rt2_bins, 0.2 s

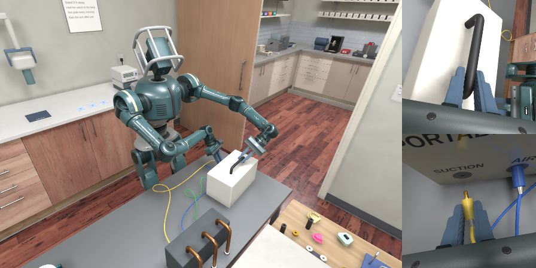R 403 132 66, 50 10 -86, 18 -98 -1, 14. L 556 110 185, -31 -67 -67, -88 -7 47, 15. Base. Camera 1022 -708 899, -58 62 -53, 72 69 2

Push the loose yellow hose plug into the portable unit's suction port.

0 129 130 125 129 121 116 255 128 128 128 128 128 128 255 128 128 128
